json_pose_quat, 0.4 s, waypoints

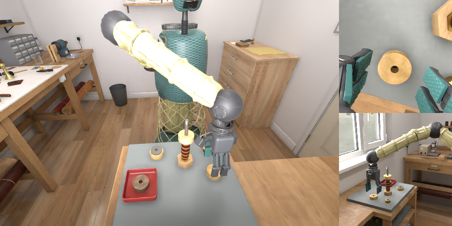R 853 -52 89, 1 1 -100, -100 3 -1, 73. Camera 1195 -246 549, -82 9 -56, 13 99 -2
{"arm": {"position": [0.853, -0.052, 0.089], "rotation": [0.008, -0.696, 0.718, -0.001], "gripper": 0.073}}

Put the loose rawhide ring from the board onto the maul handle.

{"arm": {"position": [0.853, -0.048, 0.046]}}
